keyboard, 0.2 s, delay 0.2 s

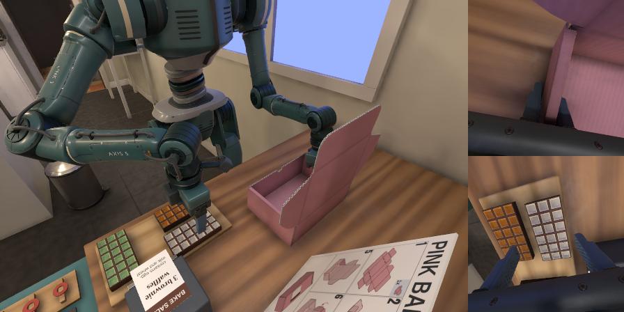R -114 416 330, -8 99 8, 59 11 -80, 85. L 276 491 501, 20 95 -22, -79 2 -61, 14. Base. Camera 514, -2 60 80, 100 3 0

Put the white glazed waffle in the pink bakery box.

R> a1 f24 s4 x6
